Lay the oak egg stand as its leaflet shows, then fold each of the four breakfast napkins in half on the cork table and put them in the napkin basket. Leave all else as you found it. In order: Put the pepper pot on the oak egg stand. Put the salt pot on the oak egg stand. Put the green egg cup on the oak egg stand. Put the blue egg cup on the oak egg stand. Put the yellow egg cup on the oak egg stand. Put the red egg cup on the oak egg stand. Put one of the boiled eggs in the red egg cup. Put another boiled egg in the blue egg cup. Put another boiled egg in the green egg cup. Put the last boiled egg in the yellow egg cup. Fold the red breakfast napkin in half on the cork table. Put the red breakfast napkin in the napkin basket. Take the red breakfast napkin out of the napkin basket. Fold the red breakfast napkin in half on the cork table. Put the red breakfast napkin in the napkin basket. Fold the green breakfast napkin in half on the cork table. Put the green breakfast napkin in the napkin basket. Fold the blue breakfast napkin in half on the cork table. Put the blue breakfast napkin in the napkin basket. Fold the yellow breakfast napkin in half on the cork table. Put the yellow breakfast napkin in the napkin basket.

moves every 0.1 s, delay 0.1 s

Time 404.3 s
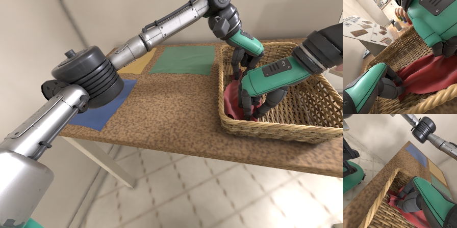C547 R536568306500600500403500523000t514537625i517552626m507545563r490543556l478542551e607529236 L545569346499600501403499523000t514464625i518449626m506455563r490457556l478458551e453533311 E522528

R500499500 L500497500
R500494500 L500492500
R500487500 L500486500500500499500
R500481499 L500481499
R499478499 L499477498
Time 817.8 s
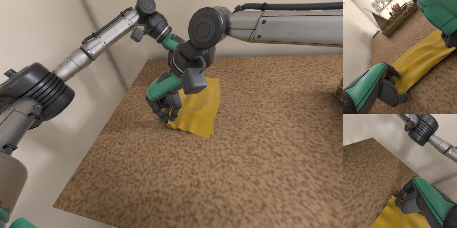C547 R486568312505600499403505522000t516539623i517553624m507545563r490543556l478542551e577519263 L500570357500600500405500532027t515483624i515424625m506457574r490460566l478460559e422537309 E522528

hold
hold
L500501500500500502500
L500501500500500503500
hold
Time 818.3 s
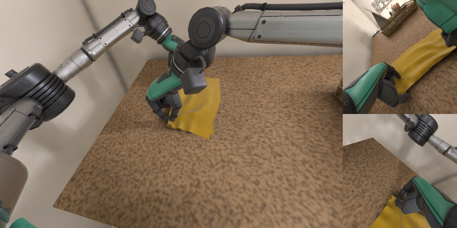C547 R486568312505600499403505522000t516539623i517553624m507545563r490543556l478542551e577519263 L500570357500600500405500532028t515483624i515423625m506457574r490460566l478460559e423537309 E522528

hold
L498501500t500495500i500505500
L497501500t500489500i500511500
L496502501t500489500i500512500
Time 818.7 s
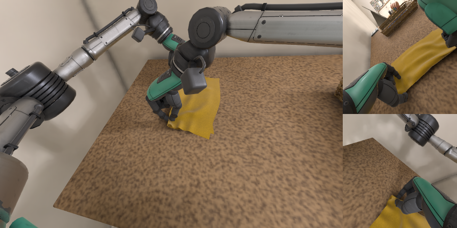C547 R486568312505600499403505522000t516539623i517553624m507545563r490543556l478542551e577519263 L500570357498600500405498532025t515480624i515424625m506457574r490460566l478460559e423536309 E522528

L496502501t500490500i501512500
L496502501t500498500i501505499r500500499
L496502501t500493498i501510497m500500497r500500497l501500498
L495502501t501489497i502513496
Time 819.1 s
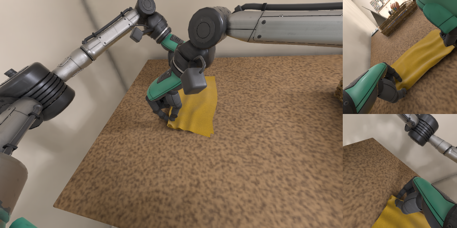C547 R486568312505600499403505522000t516539623i517553624m507545563r490543556l478542551e577519263 L499570358498600500405498532010t515470624i515434625m506457574r490460566l478460559e422537309 E522528

L495501501m500500497r500500497l501499497
L496500501m500500497r500500497
L497499501m500500497r500500497l500500498
Lt500497500i500502500m500500497r500500497l500500498
